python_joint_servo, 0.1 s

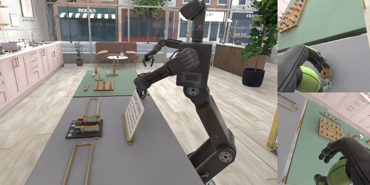R joints 67 87 -57 118 80 -64 21, 437 -373 266, 1 0 -100, 98 20 1, 33, tips 15 23 124, 24 70 126, 6 71 125, -10 40 66, -22 39 60. L joints 57 -11 -91 72 25 -66 62, 427 -217 24, 0 0 -100, -86 51 0, 18, tips 15 -31 124, 24 -64 125, 5 -64 125, -10 -41 57, -22 -41 52. Torso joints 462. Base. Camera -78 1172 561, 34 -88 -32, -93 -37 2
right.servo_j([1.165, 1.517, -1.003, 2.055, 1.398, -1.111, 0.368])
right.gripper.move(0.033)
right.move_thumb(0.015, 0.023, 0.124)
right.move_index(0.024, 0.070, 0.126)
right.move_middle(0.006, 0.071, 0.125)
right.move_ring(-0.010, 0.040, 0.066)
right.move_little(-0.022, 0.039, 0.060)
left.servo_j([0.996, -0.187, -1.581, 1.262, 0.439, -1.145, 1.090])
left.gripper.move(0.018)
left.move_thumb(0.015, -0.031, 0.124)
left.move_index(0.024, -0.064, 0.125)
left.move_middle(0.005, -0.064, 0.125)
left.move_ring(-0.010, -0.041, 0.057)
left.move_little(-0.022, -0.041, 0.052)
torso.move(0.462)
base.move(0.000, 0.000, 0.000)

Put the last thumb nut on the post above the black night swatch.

right.move_thumb(0.014, 0.022, 0.124)
right.move_middle(0.006, 0.070, 0.125)
right.move_little(-0.021, 0.039, 0.060)
left.servo_j([1.017, -0.161, -1.554, 1.328, 0.448, -1.210, 1.109])
left.gripper.move(0.003)
left.move_thumb(0.015, -0.041, 0.121)
left.move_index(0.023, -0.059, 0.123)
left.move_middle(0.007, -0.060, 0.123)
left.move_ring(-0.011, -0.042, 0.056)
left.move_little(-0.021, -0.041, 0.052)
